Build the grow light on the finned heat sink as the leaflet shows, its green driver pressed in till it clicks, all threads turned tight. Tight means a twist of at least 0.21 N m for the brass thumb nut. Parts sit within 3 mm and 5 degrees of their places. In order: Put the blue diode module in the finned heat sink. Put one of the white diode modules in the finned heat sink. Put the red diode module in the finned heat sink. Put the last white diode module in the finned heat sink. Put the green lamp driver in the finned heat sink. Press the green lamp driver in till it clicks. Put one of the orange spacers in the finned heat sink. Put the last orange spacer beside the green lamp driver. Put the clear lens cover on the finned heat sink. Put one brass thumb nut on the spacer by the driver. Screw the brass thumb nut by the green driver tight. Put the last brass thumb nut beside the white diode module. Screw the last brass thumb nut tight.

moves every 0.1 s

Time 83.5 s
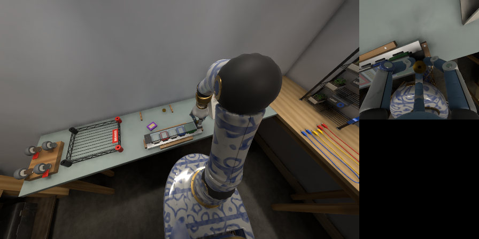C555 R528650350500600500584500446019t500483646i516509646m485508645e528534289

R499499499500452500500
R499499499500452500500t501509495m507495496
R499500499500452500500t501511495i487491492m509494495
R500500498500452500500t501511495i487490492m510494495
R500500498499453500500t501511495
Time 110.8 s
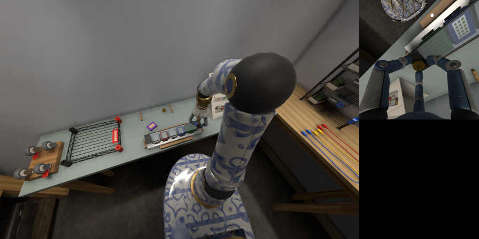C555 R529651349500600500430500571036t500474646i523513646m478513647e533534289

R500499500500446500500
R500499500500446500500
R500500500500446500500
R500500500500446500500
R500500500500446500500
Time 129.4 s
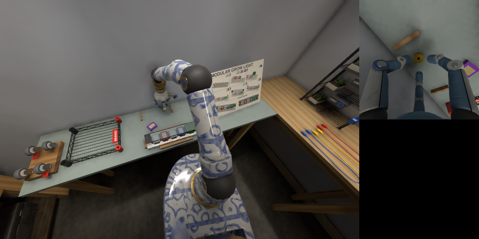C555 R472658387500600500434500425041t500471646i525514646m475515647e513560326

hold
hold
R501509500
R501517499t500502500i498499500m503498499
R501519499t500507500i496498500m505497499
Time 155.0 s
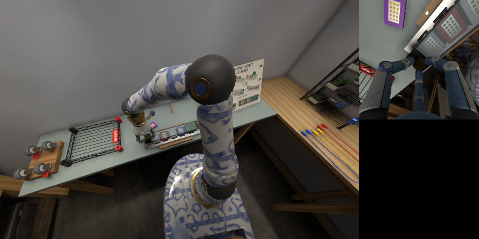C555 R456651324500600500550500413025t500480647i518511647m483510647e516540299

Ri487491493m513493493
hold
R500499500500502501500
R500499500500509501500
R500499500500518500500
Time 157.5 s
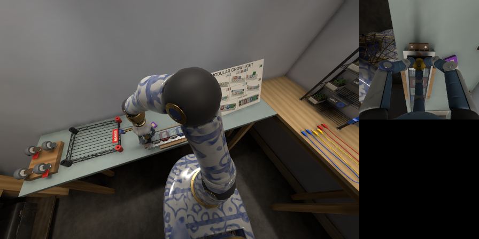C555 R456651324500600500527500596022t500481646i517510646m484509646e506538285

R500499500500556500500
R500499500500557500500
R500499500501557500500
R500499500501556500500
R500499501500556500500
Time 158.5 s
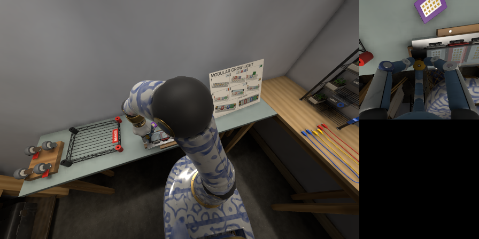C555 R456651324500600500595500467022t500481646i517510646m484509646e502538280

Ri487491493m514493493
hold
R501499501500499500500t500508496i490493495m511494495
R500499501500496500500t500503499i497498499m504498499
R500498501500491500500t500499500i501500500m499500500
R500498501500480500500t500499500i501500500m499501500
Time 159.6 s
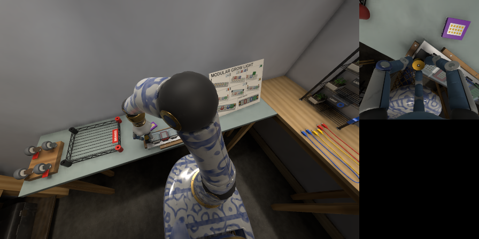C555 R456650324500600500592500540030t500477646i520512646m480511646e504538283

R500500500500443500500
R500499500500443500500t500498500i502500500
R500499499500443500500
R500500500500443500500
R500500500500443500500
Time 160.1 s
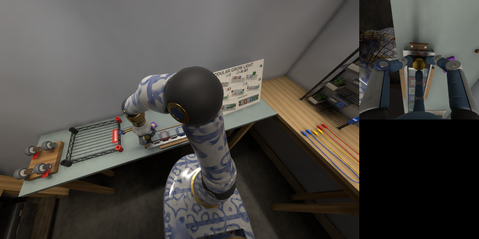C555 R455650324500600500502500600035t500474646i522512646m479512646e507538286

R500500500500443499500
R500500500500443499500m499501500e501500504
R500500500500443500500
R500500499500443500500
R501500500500443500500
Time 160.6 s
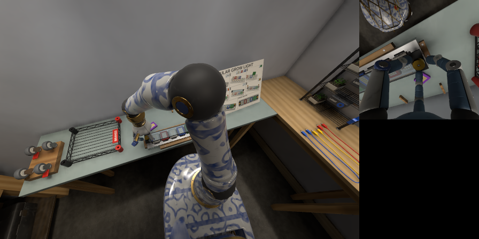C555 R455651324500600500415500553035t500474646i522512646m478513646e509538289

R500500500500443499500
R500499500500443499500
R500499500500443500500
R500500500500443500500
R500500500500443500500
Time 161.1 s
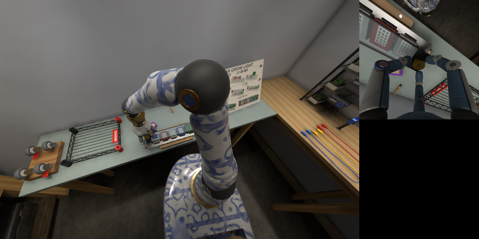C555 R456651324500600500411500454035t500474646i522512646m478513646e511538293

R500500500500443500500
R500500500500443500500
R500500500500442500500
R500500500500443500500
R500500500500443500500t500502500i498499500m501499500e505502505
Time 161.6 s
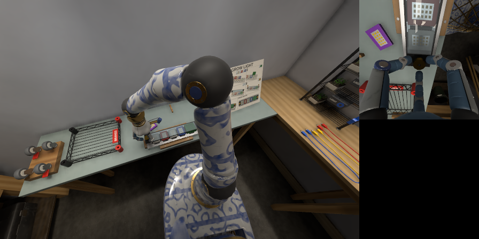C555 R456651324500600500495500400035t500474646i522512646m478513646e514539297

R500500500501443500500t500504500i496498500m503498500
R500500499501446501500
R500500500500461501500t500504500i496498500m503498500
R500501500500477500500t500504500i499500500m503498500
R500501500500490500500i501501500m503498500
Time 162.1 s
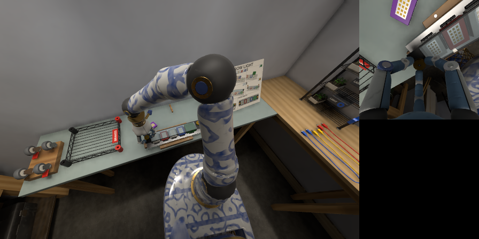C555 R455651324500600500566500425027t500479646i519511646m481511646e516540300

Rt500502499i496498498m503499499
Rt500507497i488493495m509495496
Rt500509496i486491494m512493494
Rt500511495i485491493m514492493
Rt500513493i482490490m516491491
R500499500500505500500t500515493i481489489m517490490
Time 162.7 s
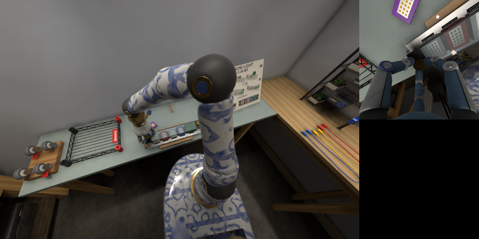C555 R456651324500600500570500428022t500481646i517510646m484509645e517540300

R500499500500512500500i480489488m517490489
R500499500500526500500t500515493m518489489
R500500500500541500500t500515492i479488488
R500499500500551500500t500517491i478487486m519488487
R500499500499555500500t500519490i475486484m522487485
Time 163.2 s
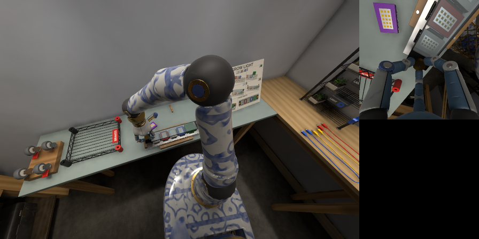C555 R456651324500600500522500402021t500482645i517509646m484509645e515539297

R500500500499556500500t500520489i474485483m523486484
R500499500500556500500
R500499500500556500500
R500499500499555500500
R500499500499555500500
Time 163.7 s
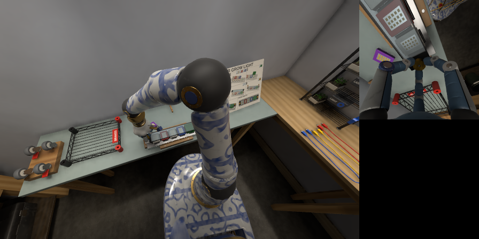C555 R456651324500600500436500423021t500482645i517509645m484509645e512539293

R500499499500555500500
R500499499500556500500
R500499500500556500500
R500499500500556500500
R500499500500555500500
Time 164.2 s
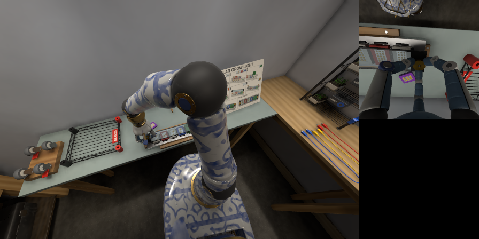C555 R456651324500600500403500524021t500482645i516509645m484508645e509538290

R500499500500555500500
R500499500500555500500
R500499500500556501500
R500499500500556501500
R500499500500551500500
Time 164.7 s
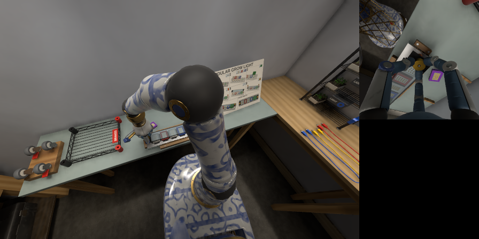C555 R456651324500600500459500591021t500482645i516509645m484508645e507538287

R500499500500544500500
R500499500500539500500
R500499500500537500500i474486483m522485485
R500499500500537500500
R500499500500537500500
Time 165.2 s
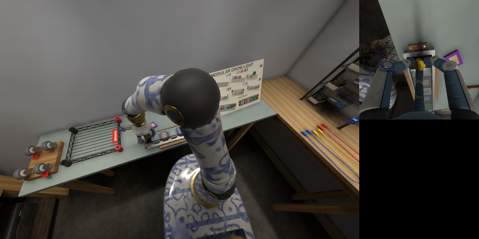C555 R456651324500600500533500594021t500482645i517508645m485509645e505538285

R500499501500537500500
R500499501501537500500i472488483m521483485
R500499501501537500500
R499499501500537500500
R500499502500537500500i471490482m519481485
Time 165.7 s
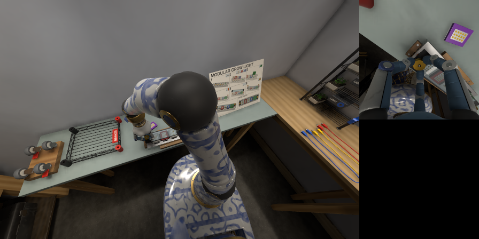C555 R455651324500600500588500548021t500482645i518506646m486512645e504538283

R500499501500537500500i471492482m519478484
R501499500500532500500i472496484m518475484
R501499500500523500500i471499484m518474483
R501499500501514500500
Rt500520489i473499486m518473483
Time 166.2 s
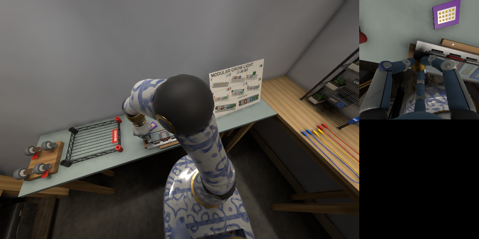C555 R456651325500600499600500503020t500482645i515504644m485514645e503538281

Ri475500487m518472483
Rt500521488m517471482
hold
Rt500511495i488497495m510484493
R500498499t500499500i500499500m501500500
Ri501500500m500501500
Rt500499500i501501500m499500500
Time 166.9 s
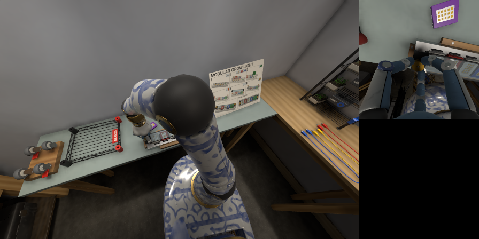C555 R456650324500600500600500501024t500480646i516504645m484516646e503538281

Rt500499499i501502499m498500499
Rt500498500i502502500m498500500
Rt500497500m497500500
Rt500499500i501501500m498500500
R500500500500496500500t500499500i502502500m498499500
R500499498500488500500t500498500i503504501m498498500
R500499498500474500500t500498501i504505502m498498501
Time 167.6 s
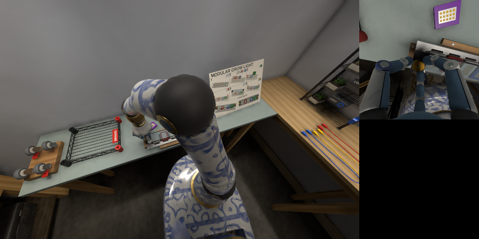C555 R455650324500600500600500508030t500477645i519508644m480515646e503538281

R500499499500458500500t500498501i503505502m498498500
R500500500499448500500m498499500
R500500500499445500500
R500500500500444500500t500499500
R500500500500444500500
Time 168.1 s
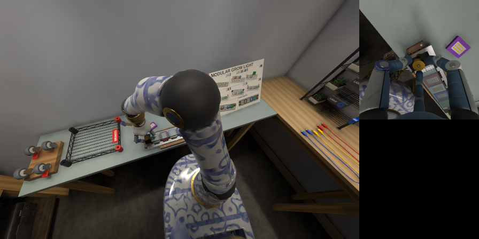C555 R455650324500600500556500583035t500475646i522512646m478513646e505538284

R501500500500453500500
R500500500500470500500
R500500500500485500500t500504500i496498500m504498500
hold
R500501500500499500500t500504500i496498500m504498500
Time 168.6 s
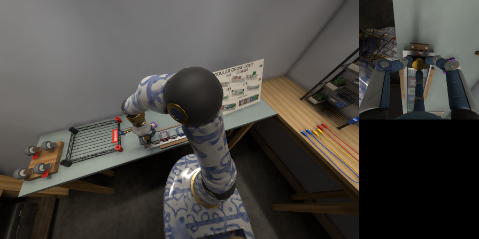C555 R455650324500600500510500600030t500477646i520511646m480512646e507538286

Rt500504500i496498500m504497500
Rt500502499i497498499m503498499
Rt500509496i489493494m511493494
Rt500515493i482490489m518489489
R500501500t500515493i482490489m519489489
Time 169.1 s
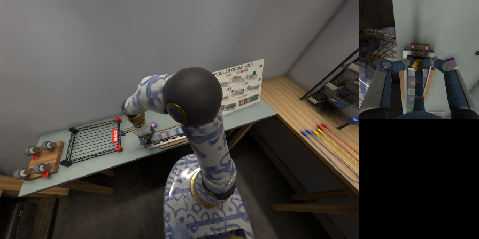C555 R455651324500600500510500600022t500480646i515509645m483510645e506538286

R500500500500503500500
R501500500500510500500
R500500500500519500500
R500499500500528500500m517489490
R500500500500533500500t500515492i480492489m517487489
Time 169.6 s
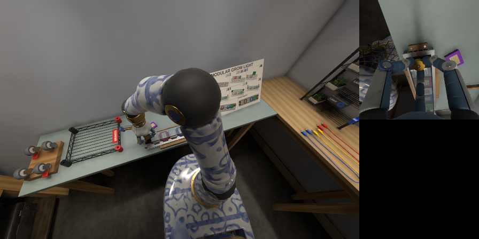C555 R455651324500600500540500592021t500480645i517506645m486513645e506538285

R500500500500535500500t500518491i477492487m518483487
R500499500500535500500t500516492i478495489m515482488
R501499500500535500500t500517492i476497488m515478487e495499493
R501499500500530500500t500519490i474498486m516474484
R501499499500521500500t500520489i473500486m516471483
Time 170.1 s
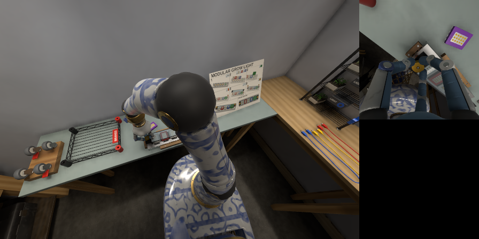C555 R455651324500600500584500554019t500482645i514500643m489517644e504538282

R502499498500512500500i474503487m516469483
R502499497i475504488m514468483
hold
Ri477504489m512466483
hold
R501497496t500511495i488500495m508482492
R501492496t500501500i500498500m501500500
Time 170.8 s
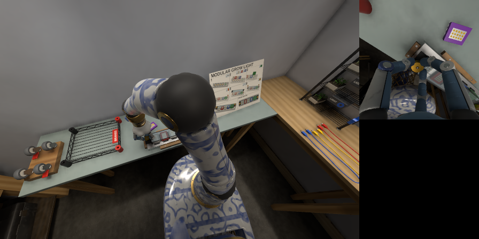C555 R455651324500600500587500549018t500481645i512504644m490517644e503538282

R501491497t500499500i501499500m499500500
Rt500499499i500500499m498500500
Rt500497500i501501499m497501500
Rt500496500i501501499m497502500
Rt500498500i502501499m497502500
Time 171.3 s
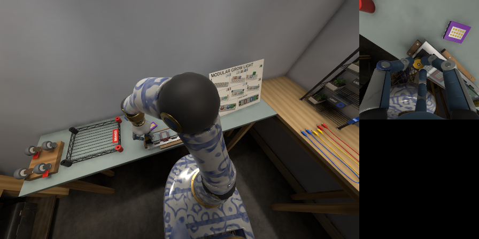C555 R455649324500600500587500548023t500478645i515504644m488518644e505538282

Rt500499500i503503500m497500500
Rt500498501i505506502m494497502
Ri505507503m493496502
Rt500497502m494496502
Rt500498501i503504502m496498501
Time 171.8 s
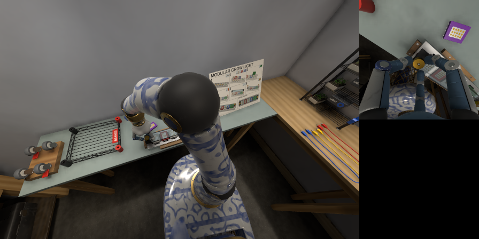C555 R455649324500600500587500549031t500476646i520510645m481515646e505538282

hold
Rm498499500
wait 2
R501504500500492500500
R501506500500482500500
R500505500500468500500
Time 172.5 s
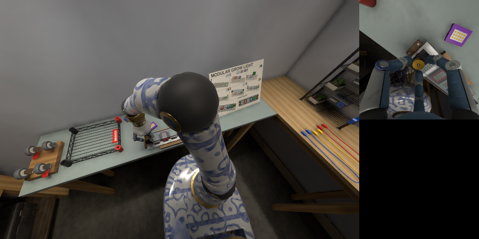C555 R456650324500600500581500559035t500474647i522512647m478513646e504538282

R500501499500459500500
R500500500500465500500
R500499500500479500500t500503500i497499500m502499500
R500500500500490500500t500505500i495498500m504498500
R500501500t500505500
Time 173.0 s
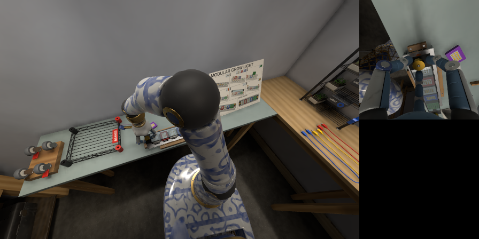C555 R456651324500600500543500590031t500477647i521512647m479512646e505538284

Rt500505500i495497500m504498500
R500501500t500501500i499499500m501500500
Rt500507497i491495496m508495496
Rt500515493i482489489m518489490
Rt500519490i477487485m523486486
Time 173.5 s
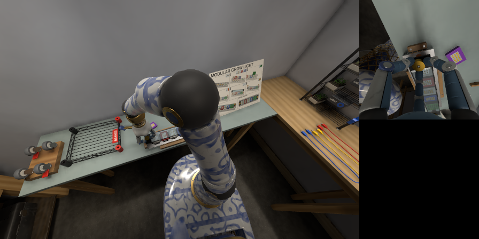C555 R455651324500600500543500590022t500481646i515509646m483510646e505538284

R501500500500501500500t500516492i481489488m519489489
R501500500500507500500t500512494i486492492m514490492
R501500500500514500500t500514493i484491490m516489490
R500500500500521500500t500517491i480489488m519486488
R500499500500526500500t500514493i483491490m515488491
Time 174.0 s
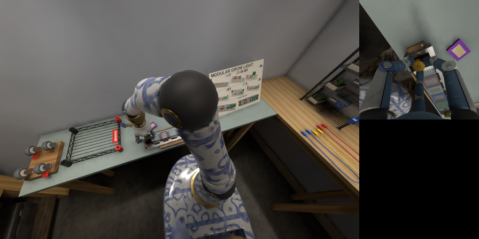C555 R456651324500600500563500578021t500481646i516507645m484511645e504538284

R500499500500528500500t500515493i481492490m516487491
R500499500500528500500t500516492i478493488m516484489
R500499500501522500500t500518491i475493486m518481487
R500500500501515500500t500520489i471493483m518478484
R501499499500507500500t500521489i472495484m519476484
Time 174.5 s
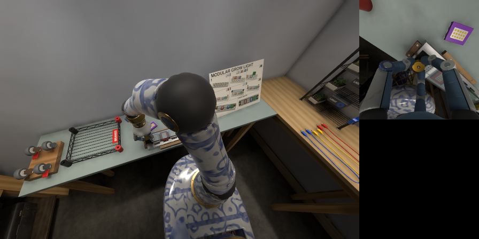C555 R455651324500600500587500549020t500482645i516503645m487515645e503538282

R501499499t500520489i473497485m518475484
Rt500519490i473499486m517475485
Ri474500486m516474485
R500499499500501500500
R500499500500507500500t500518490i474501487m514473485
R500499500500514500500
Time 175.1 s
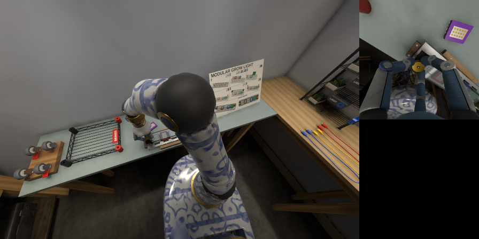C555 R455651324500600500589500545020t500482645i515504644m486515645e503538282

R500499500500524500500i475502488m514471485
R501500499500532500500t501519490i475503488m514470484
R501500499500535500500t501519490m515469483
R500500499500535500500
R499500498500527500500t501519490i477503489m514468483
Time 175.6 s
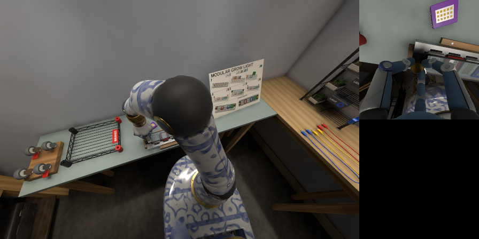C555 R456651325500600500600500500019t500481645i510508644m486515645e502539281

R498500497500517500500t501519490i483497491
Ri490491493
R497499499500503501500i498488497m510469484
Ri500488498m509470486
Ri500487498m508471486
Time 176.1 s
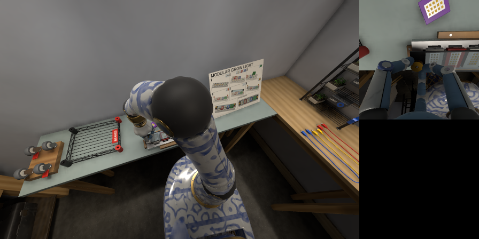C555 R456651324500600500598500479019t500479646i503514642m490515644e502538280

Rt500516493i497494498m508478490
Rt500505498i499497499m503494498
Rt500499500i499500499m499500500
Rt500498500i501500499m498500500
Rt500497500i501499499m497499500
Rt500497500i502499500m497498500
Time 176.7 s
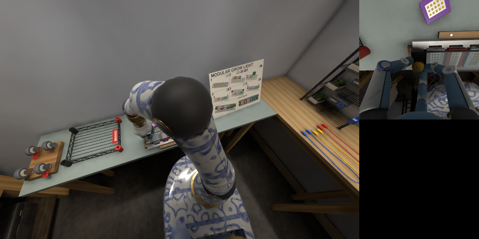C555 R456651324500600500598500478025t500478646i505518642m489519645e502538280

Rt500494500i508501501m493500500
Rt500496500i513503503m489498501
Ri519499504m488498502
Ri516496503m492497501
Ri508495502m497498501
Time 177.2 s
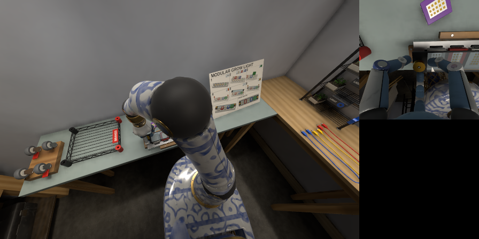C555 R455651324500600500598500478040t500473646i522517646m477516646e502539280

hold
R500498500t500495500i503501500m497501500
R501490499t500490500i508504500m492504500
R502481499m491504500
R505476496
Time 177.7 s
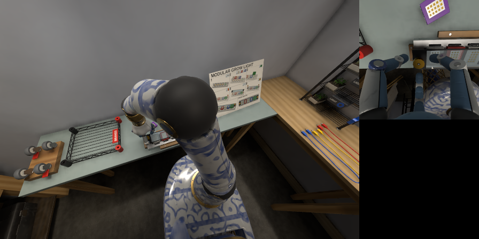C555 R456647324499600500598501478054t500464646i530518647m470518646e504537279

R510475493m497501500
R514475489
R516477488500500499500
R513482491
R509488494
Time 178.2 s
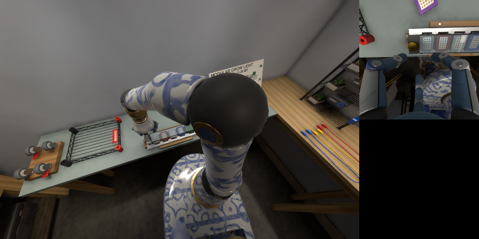C555 R462636319500600500598500479059t500463646i533519647m467519646e517533274

R505494497
hold
hold
hold
R499501500500495500500t500505500i495497500m505497500
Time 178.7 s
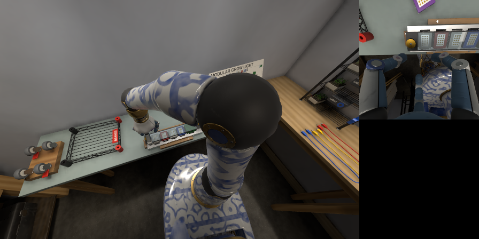C555 R464634318500600500598500479059t500463646i533519647m467519646e519533273

R498502501500490500500t500510500i490495500m510495500
R497504502500485500500t500503501i498499500m502499500
R497506502500482500500t500506498i491495497m509495497
R497507502500481500500t500501500i498499500m502499500
R497506502500481500500t500504500i497498500m503498500
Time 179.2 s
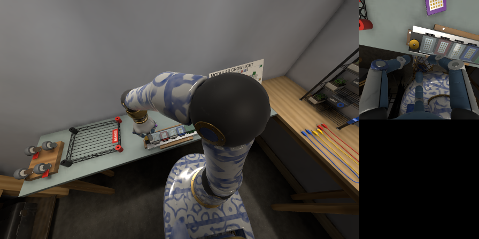C555 R462636319500600500600500505040t500471645i524514645m476514645e516533275

R497506503500481500500i499499501m501499501
R497506503500481500500t500501500i498499500m502499500
R496506502500480500500t500510496i486492494m514492494
R496506502500480500500t500501500i499500500m501500500
R497506502500481500500t500506499i493496498m506496498
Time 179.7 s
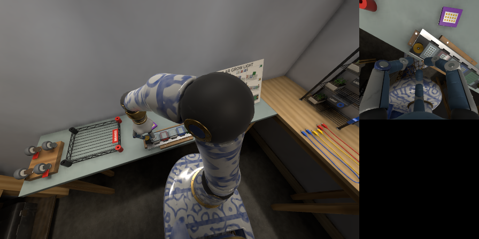C555 R460639320500600500593500537026t500477644i517510644m483510644e513534276

R497506502500481500500t500496502i506504503m494503503
R497506502500481500500
R497506503500481500500m495503502
R497506503500481500500i503501501
R496506502500481500500
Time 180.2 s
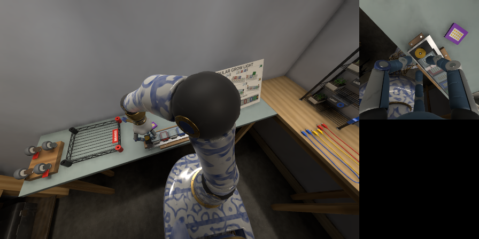C555 R459643322500600500572500569035t500474646i522513646m478513646e510535278

R496506502500481500500
R497506503500481500500
R497506503500480501500
R497506502500481501500
R497506501500482500500
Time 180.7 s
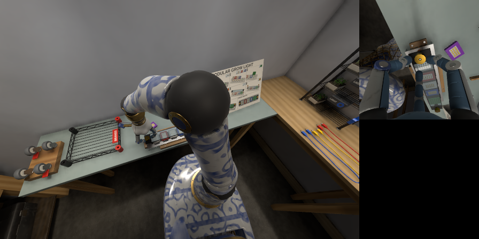C555 R457646323500600500544500590035t500474646i522513647m478513646e507536281

R497505502500484500500
R498504502500487500500
R499502501500491500500
hold
hold
